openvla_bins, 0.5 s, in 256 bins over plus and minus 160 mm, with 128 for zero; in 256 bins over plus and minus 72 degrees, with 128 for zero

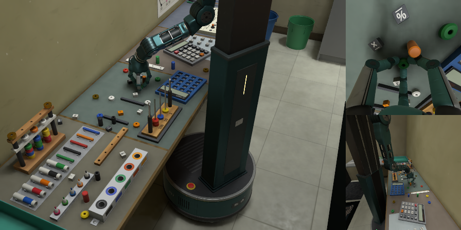R -157 -141 1736, 0 77 63, 86 32 -39, 22, tips 0 -19 151, 17 10 152, -17 10 151. Base. Camera 1008, 0 -77 -63

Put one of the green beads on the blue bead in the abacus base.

129 111 112 128 128 128 12 128 128 128 128 128 128 128 128 128 128 128 128
